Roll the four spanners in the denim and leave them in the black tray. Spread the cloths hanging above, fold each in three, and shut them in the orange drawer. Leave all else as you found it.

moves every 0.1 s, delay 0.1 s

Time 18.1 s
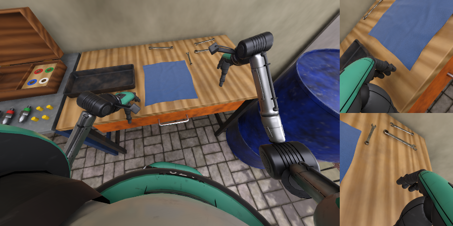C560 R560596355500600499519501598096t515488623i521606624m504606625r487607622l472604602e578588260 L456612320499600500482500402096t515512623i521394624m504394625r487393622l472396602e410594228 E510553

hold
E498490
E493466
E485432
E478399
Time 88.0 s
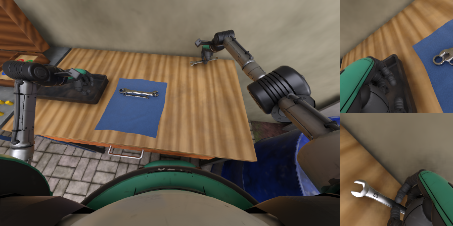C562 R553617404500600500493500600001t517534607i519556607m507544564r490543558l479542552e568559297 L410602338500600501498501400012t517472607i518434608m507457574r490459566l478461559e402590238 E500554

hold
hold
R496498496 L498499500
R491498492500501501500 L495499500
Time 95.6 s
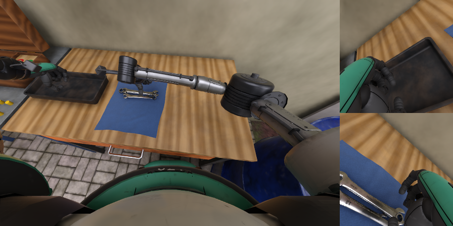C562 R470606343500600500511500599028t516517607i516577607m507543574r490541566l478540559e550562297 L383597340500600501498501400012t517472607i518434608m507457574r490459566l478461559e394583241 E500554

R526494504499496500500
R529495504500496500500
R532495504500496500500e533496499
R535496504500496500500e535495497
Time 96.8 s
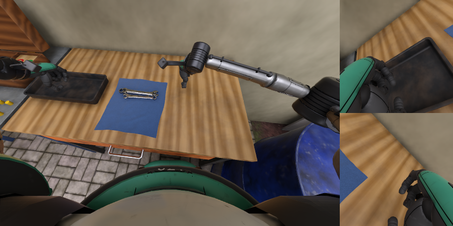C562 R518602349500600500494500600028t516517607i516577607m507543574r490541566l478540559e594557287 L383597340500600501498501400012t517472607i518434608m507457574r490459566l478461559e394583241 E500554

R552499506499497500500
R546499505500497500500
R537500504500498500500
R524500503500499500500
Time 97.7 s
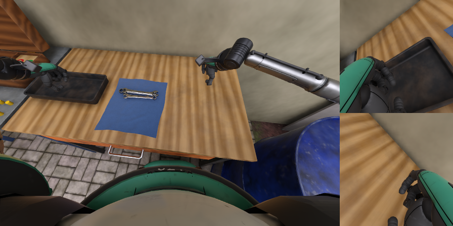C562 R543602352500600500489500599028t516517607i516577607m507543574r490541566l478540559e611551272 L383597340500600501498501400012t517472607i518434608m507457574r490459566l478461559e394583241 E500554

B497507498
B494515495
B491523492
B489531490
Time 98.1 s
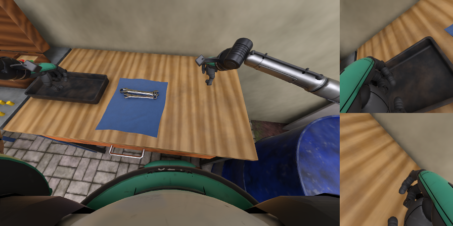C562 R543602351500600500489500599028t516517607i516577607m507543574r490541566l478540559e610551272 L383596340500600500498500400012t517472607i518434608m507457574r490459566l478461559e393583240 E500554

B486537488
B484542487
B483546485
B483548484
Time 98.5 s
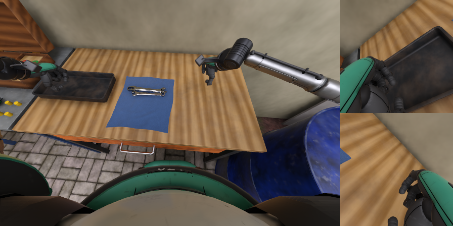C562 R543602352500600500489500599028t516517607i516577607m507543574r490541566l478540559e611551272 L383597340500600501498501400012t517472607i518434608m507457574r490459566l478461559e394583240 E500554

B482548484
B482547485
B483546485
B485542486
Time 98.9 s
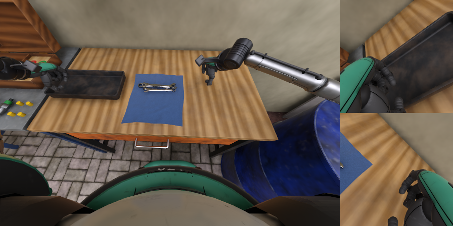C562 R543602352500600500489500599028t516517607i516577607m507543574r490541566l478540559e612551272 L383597340500600501498501400012t517472607i518434608m507457574r490459566l478461559e395583241 E500554

B486537488
L501500501 B488530490
B491523492
B494515495
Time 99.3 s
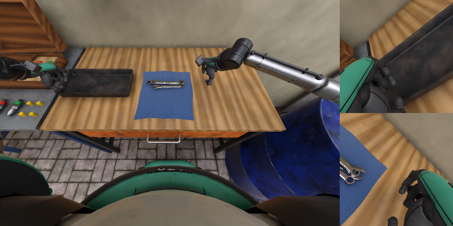C562 R543602352500600500489500599028t516517607i516577607m507543574r490541566l478540559e612551272 L384597340500600501498501400012t517472607i518434608m507457574r490459566l478461559e395583241 E500554

B497508498
hold
hold
hold
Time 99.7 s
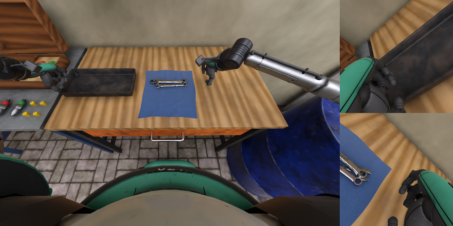C562 R543602352500600500489500599028t516517607i516577607m507543574r490541566l478540559e612551272 L384597340500600501498501400012t517472607i518434608m507457574r490459566l478461559e395583241 E500554

hold
hold
hold
hold
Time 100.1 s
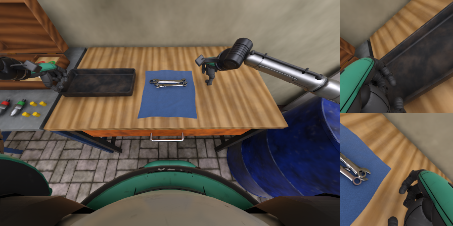C562 R543602352500600500489500599028t516517607i516577607m507543574r490541566l478540559e611551272 L383597340500600501498501400012t517472607i518434608m507457574r490459566l478461559e394583241 E500554

hold
Li500499501m500500501
Lt501505507i499493509m499499508r500501502
Lt501516515i500479516m498490530r500502518l501503511
Lt500530516i501468514m498462546r498481546l500495533
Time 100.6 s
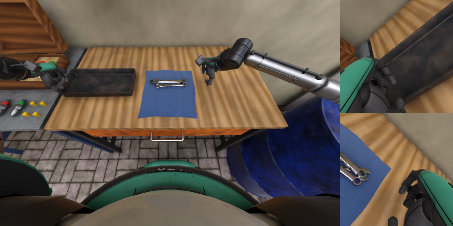C562 R543602352500600500489500599028t516517607i516577607m507543574r490541566l478540559e611551272 L383597340500600501498501400018t518475612i517429615m506457580r490461568l478461560e394583241 E500554

Lt498532508i504473506m498441538r497450552l496466546
Lt499522501i504487500m500450517r497439532l491438530
Lt498510499i503494499m500477502r500458508
Lt499505499i501496499m500491500r500481498l498470494
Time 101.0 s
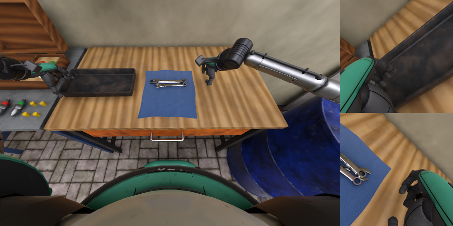C562 R543602352500600500489500599028t516517607i516577607m507543574r490541566l478540559e611551272 L383597340500600501498501400096t517509624i521398625m504399625r487408624l472415609e394583241 E500554

Lr500490498l501489495
Ri500500501 Lr500494499
Rt501497507i500505509m499501508r500499502l501499501
Rt502488514i501515516m498510530r500498518l501497511 Ll500499500
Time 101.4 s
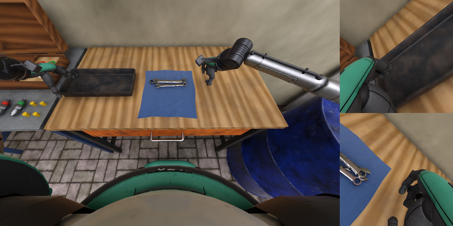C562 R543602352500600500489500599028t516517607i516578609m507543575r490541566l478539559e611551272 L383597340500600501498501400096t515513623i521394624m504393626r487394622l472397602e394583241 E500554

Rt500479516i502523514m498538546r497518546l500505533
Rt496476509i504518507m498559538r496552551l496535546 Ll500499500
Rt500484502i504508501m499550517r496565532l491563530
Rt500493499i503504499m500523501r500546508l493555507
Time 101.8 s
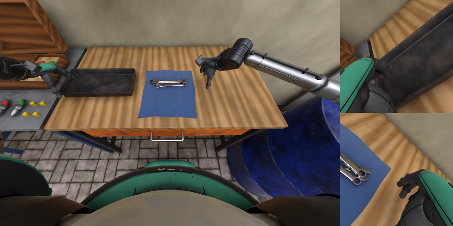C562 R543602352500600500489500599089t515493624i519603625m504590625r487574621l477559605e611551272 L383597340500600501498501400096t515513623i521394624m504393626r487393622l472396602e394583241 E500554

Rt500497499m500509499r501519498l498529494
Rr501506498l500510495
Rm500503501l500504498
hold
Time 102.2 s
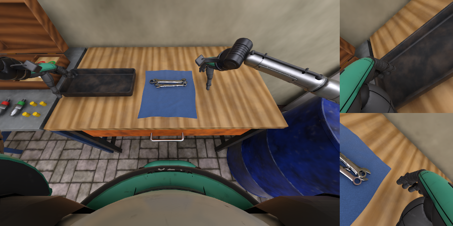C562 R543602352500600500489500599096t515488623i521606624m504606625r487606622l472603603e611551272 L383597340500600501498501400096t515513623i521394624m504393626r487393622l472396602e394583241 E500554

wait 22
R499500501t500509502i500491502m500496500r500495500l500497501 L505500502t500491502i500504502m500504500r500504500l500503502
R499500503t500515502i500486502m500490500r500490500l501493504 L511500505500501500500t500485502i500509502m500510500r500510500l500507504
R498500505t500516501i500485501m500489500r500487500l501493504 L517499509t499485501i500512501m500511500r500512500l500509505
R498499506500499500500t500511500i500490500m500489500r500487500 L521500511500501500500t499489500i500512500m500511500r500512500l500510504
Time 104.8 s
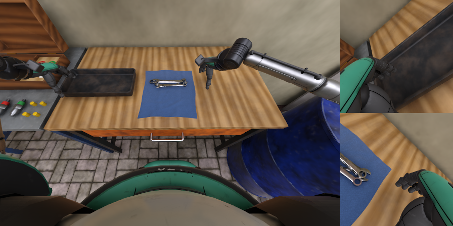C562 R543602352500600500489500599088t515496624i521597626m504602626r487601621l472601604e611552273 L385597341500600501498501400091t516504625i521399626m504398626r487399622l472399604e395584241 E500554

R497500508t500510500i500490500m500488500r500487500l500493503 L524500512500501500500t500490500i500509500m500512500r500512500l500509503
R496500508t500512500i500490500m500488500r500487500l500490503 L526500513500502500500t500489500i500510500m500512500r500512500l500509502
R496500508t500512500i500490500m500488500r500488500l500488502 L527500514500502500500t500488500i500510500m500512500r500512500l500512501
R497500509t500510500i500489500m500488500r500488500l500489500 L528501514500502500500t500490500i500509500m500512500r500512500l500513500
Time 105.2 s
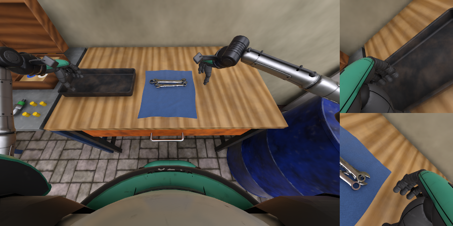C562 R541602355500600500488500599058t515512625i521582626m504586626r487583621l473590609e609552275 L395597346500600500496500400061t515489625i521414626m504414626r488415622l472412609e396584246 E500554

R496501509500499500500t500509500i500487500m500488500r500488500 L528501514500502500500t500491500i500511500m500512500r500512500l500511500
R496501508t500509500i500493500m500487500r500490500l500492499 L527501514t500491500i500513500m500513500r500511500l500511500
R496501508t500503500i500494500m500494500r500495500l500489500 L526501513500502500500t500498499i500503499m500502499r500504500l501504500
R496501509501499500500t500504500m500495500r500498500l500495500 L527501513t501486497i500508498m500505499r500504500l501504500
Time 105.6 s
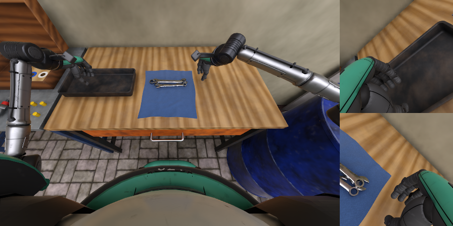C562 R540602359500600499487501599030t515524625i521568626m504570626r487568621l473577609e607553277 L407597352500600500493500400033t515477625i521428626m504430626r488430622l472428609e399585252 E500554

R496501509t500503499i500496499m500499499l500495500 L526501513500502500500t500497500i500504500m500503500
R495501508t501509498i500495498m500497499 L527501514t500494499i500504500m500502500l500502500
R496502509t500501500i500501500m500499500 L527502514501502500500t501484495i500510497m500506498
R496502509500499500500i500502501 L526502513t500499500i500501500m500501500
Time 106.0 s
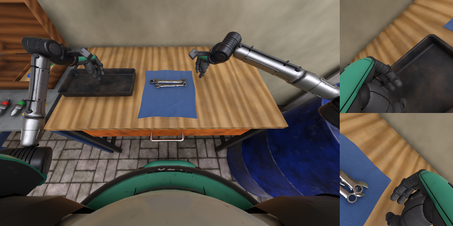C562 R538603363500600500486500599020t515530624i521563625m504566625r487566621l473568609e604554280 L418598357500600500491499400021t515470624i521434625m504434625r488434622l473432609e403585258 E500554

R496502509 L526502513500502499500t500496499i500503500m500502500
R496501509 L526501513t499511503i500495502m500498501
R495502509 L526502513500502500500
R495502509500499500500 L526502513
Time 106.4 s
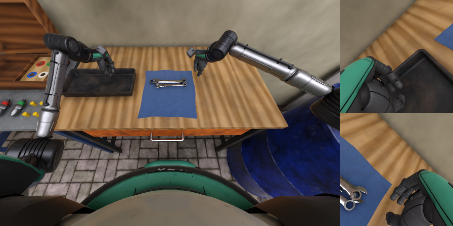C562 R536604366500600500485500599022t515529624i521565626m504565625r487566621l473568609e601554282 L429599363500600500489500401013t515465623i521438625m504436625r488434622l473432609e408585264 E500554

R495502509 L525502513500502500500
R496502509 L525502513
R496503509 L525503513501502500500
R495503509501499500500 L526504513501502500500
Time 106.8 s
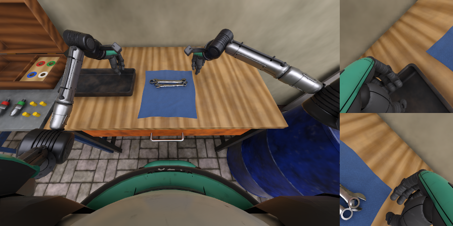C562 R534605370500600500484500599022t515528624i521565626m504565625r487566621l473568609e598555285 L439600368500600499486499401022t515471624i521435626m504435625r488434622l473432609e414585270 E500554

R495504509 L526505513500502500500
R495505509500499500500 L525506513
R496506509500499500500 L525508512500502500500
R495506509 L524509512
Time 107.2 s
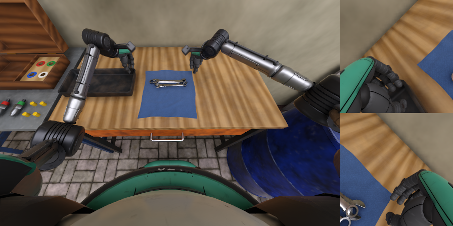C562 R533607374500600500483500599022t515528624i521565626m504565625r487566621l473568609e594556287 L450602374500600499484499401022t515472624i521435626m504435625r488434622l473432609e420584276 E500554

R495507509 L524511512501502500500
R494508509500499500500 L524512512
R495509510 L524513512500502500500
R495509510501499500500e490499506 L524513512
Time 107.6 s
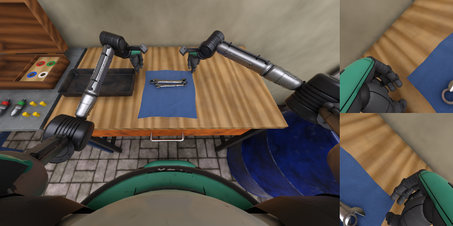C562 R530610378500600500482500598022t515528624i521565626m504565625r487566621l473568609e590557289 L460607379499600500481500402022t515472624i521435626m504435625r488434622l473432609e427583280 E500554

R495509509 L522513511501501500500
R496507508 L520512510501501499500e510495507
R496506506500499500500 L516510507e505494507
R497504505 L511506506500501500500e502494506
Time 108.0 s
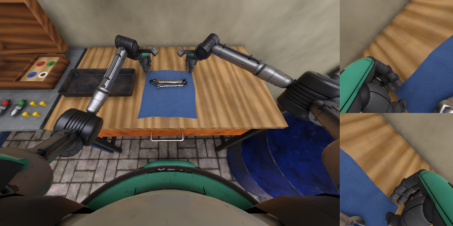C562 R528614382500600500481500598022t515528624i521565626m504565625r487566621l473568609e585557292 L470613384500600500479500402022t515472624i521435626m504435625r488434622l473432609e433581283 E500554

L506504503e501497503
R500501501
hold
hold
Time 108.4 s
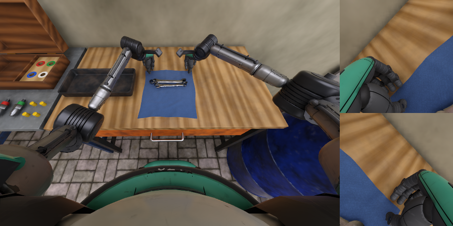C562 R528615384500600500480500598022t515528624i521565626m504565625r487566621l473568609e584557292 L473614385500600499478499402022t515472624i521435626m504435625r488434622l473432609e434580285 E500554

R499502498501501500500 L500502499502499500500
R499505497502502500500 L500505498503498499500
R499507497503502501500 L500506498503498499500
R499506497503502501500 L499505499503498499500
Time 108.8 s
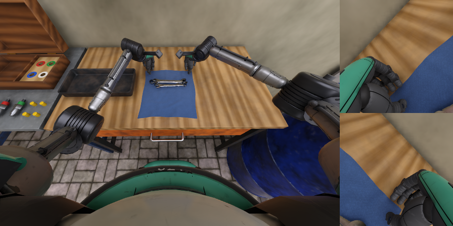C562 R527616383500600501482499598022t515528624i521565626m504565625r487566621l473568609e584558292 L473615385500600502479502402022t515472624i521435626m504435625r488434622l473432609e434581284 E500554

R499504498 L499504499
hold
hold
hold
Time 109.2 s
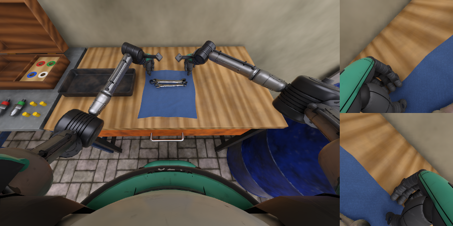C562 R527618383499600504483496599022t515528624i521565626m504565625r487566621l473568609e585559291 L473617385501600504481504402022t515472624i521435626m504435625r488434622l473432609e433582282 E500554

R500500500
R500501500 L500501500
R500503500 L500503500
R500504499 L501503500
R500504499 L500504499
L500504500
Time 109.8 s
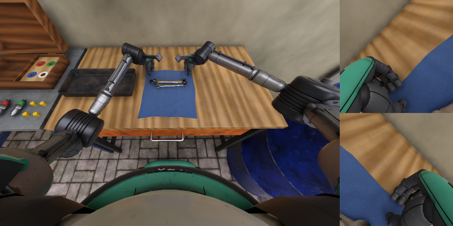C562 R527619383499600504483496599022t515529624i521565626m504565625r487566621l473568609e584560291 L473618385501600504481505402022t514472624i521435626m504435625r488434622l473432609e433582283 E500554

R500505500 L500504500
Lt501501501
hold
L500505500
Rt501498501 Lt502501500
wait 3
Rt502497500
R500504501498501499500 L500505501498499501500t503502501
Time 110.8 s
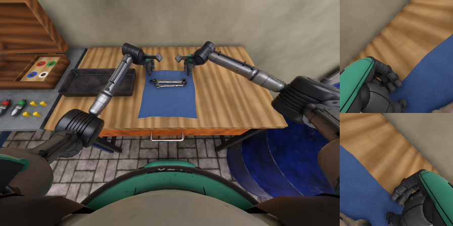C561 R527619383499600504483496599021t514529624i521565626m504565625r487566621l473568609e584560292 L473618386501600504481505402022t514471624i521435626m504435625r488434622l473432609e433582283 E500554

R500504501495501499500 L500504501495499501500
R500504501494500499500 L500504501494500501500
R500504501494500498500 L501504501494500501500
Ri500501500
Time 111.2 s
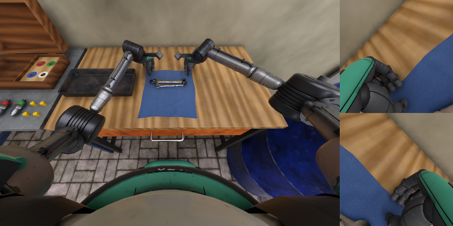C562 R527619383500600498484502599023t516527624i521565626m504565625r487566621l473568609e582559293 L473618386500600499482499402023t517473625i521435625m504435625r488434622l473432609e435581285 E500554

Rt499501500 L500505499497500501500t499499499
Lt498499499
hold
Lt499500500
R501505500t500501500i501501500
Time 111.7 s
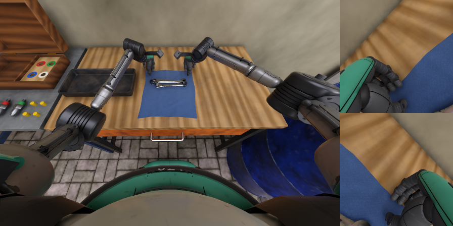C562 R527619383501600497484503599022t515528624i521565625m504565625r487566621l473568609e581559294 L473617386499600496482496402022t515472624i521435625m504435625r488434622l473432609e436579286 E500554

hold
R501505499
Ri500502500m500501500 Lm500500501
hold
Rt500502500i500500501m500498500r500498500l500497500 Lt500498500i500502500m500502500r500503500l500503500
R501505498t500505499i500500501m500499500r500495500l500495500 L499504498t500497500m500501500r500506500l500506500
R501505497500500500500t501515496i500494499m500497499 L499504497500500500500t501490498i500505499m500503499l500506500
R501505496t502525491i499487496m500493498r500496500l500497500 L499504497t500497500i500504500m500505500
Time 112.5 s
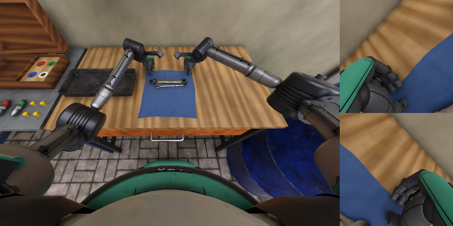C562 R527619383501600497484503599019t516530624i521565625m504564625r487564621l472565609e581559293 L473617386499600496482496402019t515470624i521436625m504436625r488437622l472435609e436579286 E500554

R502505496t503528487i499484494m500491497 L499504496t499498500i500504500r500505500l500506500
R502504496500500500500t502519491m500493498r500497500l500498500 L499504496t499499501i500503500m500504500r500505500l500506500
R502503496i500489496m500496498r500497500l500498500 L498504496500500500500i500504500m500505500r500505500l500506500
R500500500t499484507i500504502m500503503r500498500l500498500 L500500500t500497500i500504500r500506500l500506500
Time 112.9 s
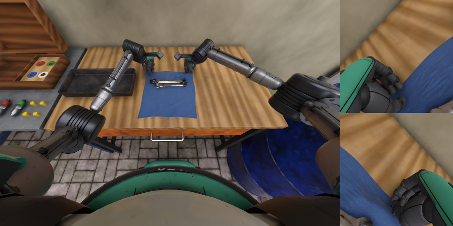C562 R527619382501600498484502599000t516551617i521558623m504556622r487560621l472562609e583559292 L473618384500600497481497402010t515466624i521440625m504441625r487443622l472443610e435581285 E500554

Rt499488507i500501502m500501503r500495500l500495500 Lt500496500i500504500m500505500r500505500l500506500
Rt499491506i500500502m500499503r500495500l500495500 Lt500495500i500505500m500505500r500506500l501505500
Rt500501502i500499501m500496501r500495500l500495500 Lt500496500i500504500m500505500r500505500
Rt500504500i500497500m500495500r500495500l500495500 Lt500495500i500505500m500505500
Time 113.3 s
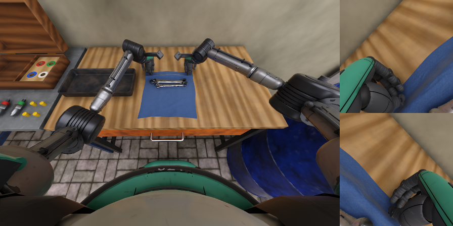C562 R527619382501600498484502599002t515540624i521558625m504556625r487555622l472557609e583559292 L473617384500600498481498402000t515461624i521445625m504447625r487450622l472450610e435581285 E500554

Rt500506500i500496500m500495500r500495500l500495500 Lt500495500i500505500m500505500
Ri500496500m500495500r500495500l501495500 Lt500495500i500506499
Rt500504499i500496500m500495500 Lt500494499
Ri500495500 Lt501486495i499508497m500504498
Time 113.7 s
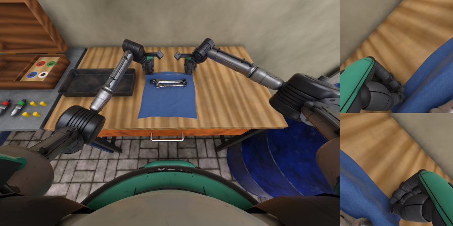C562 R527619382501600498484502599000t515544625i521555625m504551626r487548622l472550609e582559292 L473617384500600497481497402000t515459625i521449626m504452626r487453622l473451610e435581285 E500554

Rt500503499i500494499 Lt503474488i498515494m501507496
Ri500493498 Lt505465481i497520490m501510494
Rt501512496i499493498m501496498
Rt503527489i498485494m501492496 Lt504469483
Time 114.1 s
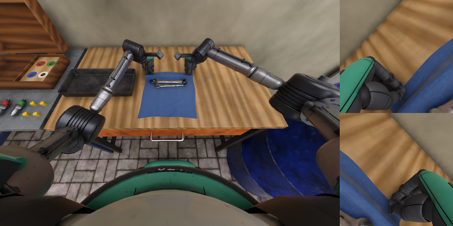C562 R527619382501600498484502599000t515542626i521552626m504548626r487547622l473549609e582559292 L473618384500600497481497402000t515454624i523450626m505453626r487453622l473451610e435581285 E500554

Rt505538481i497479490m501489494 Li496521490
Ri498479490 Lt503469483
hold
hold
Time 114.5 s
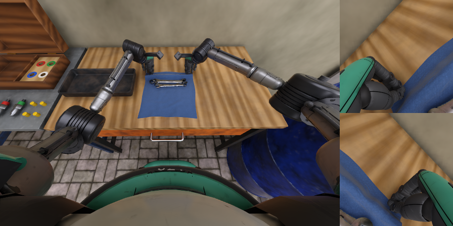C562 R527619382501600498484502599000t515547624i522552626m506547626r487547622l473549609e582559292 L473617384500600497481497402000t516454624i522448626m508453625r487453622l473451610e435581285 E500554

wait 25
Ri497479490 Li497520491
Rt503527486i497483492m499493495r500503500l499502500 L500501501t502475487i497518492m497507496r500497500l499498500
R500503500t501507496i499497498m499504499r500507500l498510501 L500502501t500494496i499504498m497497499r500494499l497490501
R500503501t500487500i499511499m499518501r499517500l498516501 L500502501t500515500i499489499m499484500r499484500l499482501
Rt500482500i499514500r500521501l500516500 L500502501t501521501i501484499m499481500r500482500l500481500
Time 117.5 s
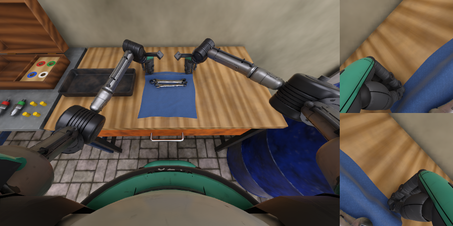C562 R527619382501600498484502599000t515548624i522553626m505548625r487550622l472552610e582559293 L473618384500600498481498402000t514453623i522448626m504452625r487451621l471448610e435581285 E500554

R500502501t500482501i500512499m499512501r501513500 L500503502499500500500i499485500m500484502l501489499
R500502501t500487501i499514500m499510500r501506500l501507499 Lt500510501i499486500m500490501r501493500l501495499
R500502502499500500500i499511499m499509499l501504499 Li498489500m500493501r500497500
Ri499508500m499508500 L500503501m500494500
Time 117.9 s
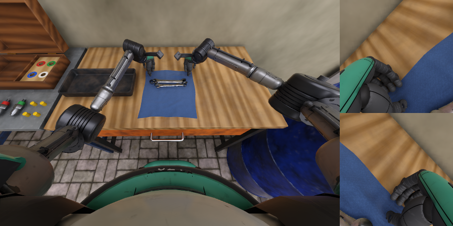C562 R527619383501600498484502599022t515529624i521567625m504564625r488568622l472568610e582559293 L473618385500600497481497402025t515473624i521433625m504435625r488433622l472430610e435580285 E500554

Rt500497500m499506500 Lm500495501
R500501501i500499501m500503501 L500503502i500496501
Rt500505499i500501500m501501500r500499500 Li501497501
R500501501t501512498i500497500m501497500 Li501498501
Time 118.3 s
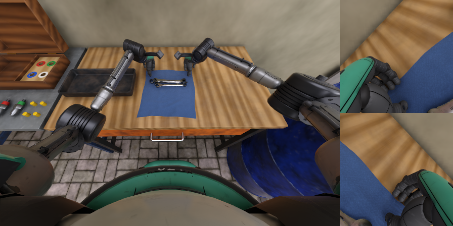C562 R527619383501600497484503599032t515526624i520574625m503573625r488569622l472571609e581559293 L473618385500600497481497402030t515475624i520428624m504431624r487431622l472429610e435580286 E500554

Rt501518495i500494499m500495499 Li501499501
Rt501516495i500492499m500495499
Rt499488502i501496501m500499501r500501500 Li500500501
R500502500 Li500500501m500499501
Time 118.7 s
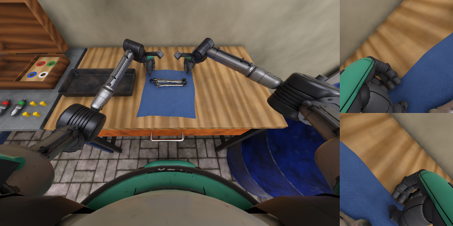C562 R527619383501600497484503599010t516543620i520568624m504568624r488568622l472571609e581559293 L473618386500600497481498402030t515475624i521429625m504430625r487431622l472429610e436580286 E500554

R500503500501500500500 L500504499i500500501
R500505500502500500500 L500505499501500500500i500500501m500500501
R499505499502500500500i500502501 Li500501501
R500505499t500498501 L499506499501500500500
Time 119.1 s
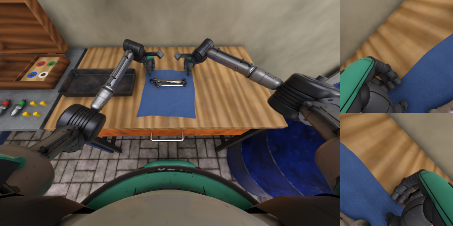C562 R527619383500600499484501599025t515527624i521566625m504569625r488569622l472571609e582559293 L473618386500600499481499402030t515475624i521430626m504430626r487431622l472429610e435580286 E500554

hold
R500506500t501496501i500502500 Li501501500m500500501
Ri500502500 L500506499498500501500i501501499m500501500
Rt501495501i500503500 Li500502499
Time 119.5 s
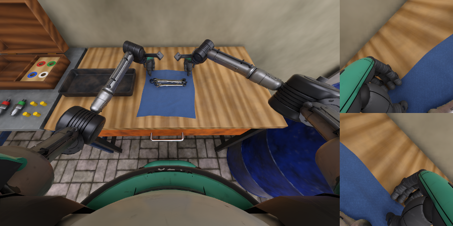C561 R527619383500600500484500599025t514528624i521567626m504569625r488569622l472571609e582560293 L473618386500600501481501402029t515475624i521430626m504431626r487431622l472429610e435581285 E500554

L500507499
Rt501495501
hold
Rt502494501i501500500
hold
Rt502493502 Li500502499
L499506499499500500500
R500505500499500501500i499499500 L499506499500500499500
